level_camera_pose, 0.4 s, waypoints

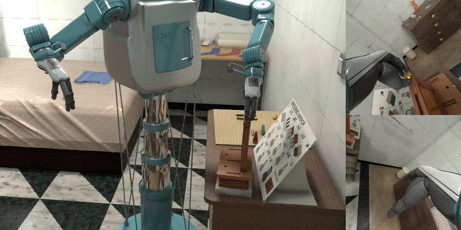R -349 437 1188, 0 100 1, 65 1 -76, 96, tips 15 -12 123, 21 106 124, 4 106 125. L 277 525 1299, 0 100 -3, 7 3 100, 18, tips 16 -29 124, 23 -63 125, 6 -60 124. Base. Camera 832, 1 38 93, 100 -1 0
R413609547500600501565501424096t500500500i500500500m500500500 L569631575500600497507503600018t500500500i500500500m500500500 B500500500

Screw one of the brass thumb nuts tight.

L569631575499600497511503599003t499491498i499507498m500505498
